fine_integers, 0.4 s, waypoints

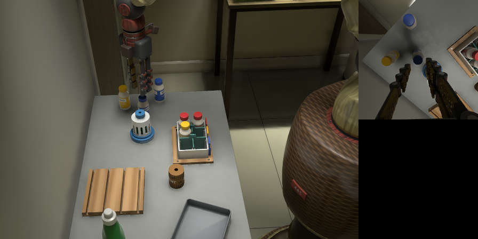R 464 -502 141, 0 0 -100, -44 90 0, 37. Base. Camera 797 497 914, -32 -68 -66, -90 44 -2
46357,-50158,14141,7061,-30586,-38,3655,0,0,0

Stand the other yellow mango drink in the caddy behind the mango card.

49687,-58581,12921,5880,-30873,30,4251,-6,8,-1
